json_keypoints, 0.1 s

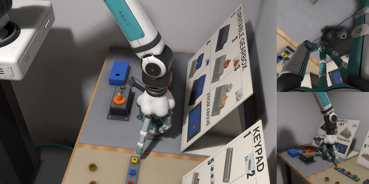R 541 -100 36, 0 0 -100, 100 -3 0, 9, tips 0 -11 146, 103 -33 137, 7 10 146, -8 11 147, -102 -33 139. Camera 589 -782 835, -10 71 -69, 99 12 -2
{"arm": {"points": [541.7, -99.8, 156.0, 526.7, -100.0, 36.1, 555.7, -100.8, 36.0], "thumb": [0.0, -11.4, 146.2], "index": [103.4, -33.2, 137.5], "middle": [7.4, 10.0, 146.4], "ring": [-7.9, 11.1, 146.5], "little": [-101.6, -32.8, 138.8]}}

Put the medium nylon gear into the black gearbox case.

{"arm": {"points": [540.6, -99.0, 187.1, 530.1, -99.3, 67.2, 550.1, -99.8, 67.1], "thumb": [0.0, 1.5, 138.2], "index": [99.3, -31.8, 139.9], "middle": [0.5, 1.0, 140.4], "ring": [-0.7, 1.2, 140.1], "little": [-97.9, -31.6, 141.0]}}
